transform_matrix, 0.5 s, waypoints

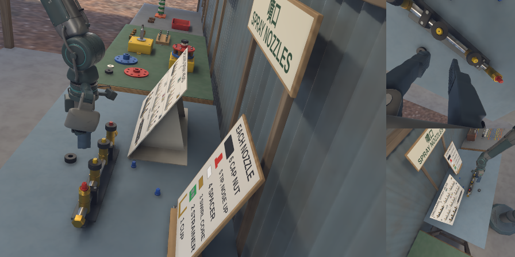R 564 -286 947, 0 -1 -100, 12 -99 1, 44. Base. Camera 580 -1078 1460, 29 83 -48, 96 -24 16
matrix: 0.993 0.117 0.004 0.564 0.117 -0.993 -0.014 -0.286 0.002 0.015 -1.000 0.947; gripper: 0.044
base: 0.000 0.000 0.000

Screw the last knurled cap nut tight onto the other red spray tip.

matrix: 0.838 0.546 0.005 0.536 0.546 -0.838 -0.005 -0.205 0.002 0.006 -1.000 0.881
